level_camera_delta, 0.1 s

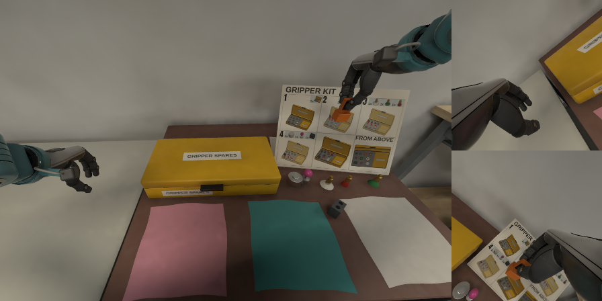R 292 184 390, 1 99 17, 3 -17 98, 10, tips 14 33 124, 19 56 126, 3 58 125. L -344 343 278, -2 100 8, 25 8 -97, 32, tips 15 -23 124, 22 -71 125, 4 -70 125. Base. Head -14 41. Camera 495, 0 66 75, 100 0 0

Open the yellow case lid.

R500500500500500500490t503524491i500483493m500495498 L506501501502502500503t500502500i500498500m500497500 B500500500 E499500
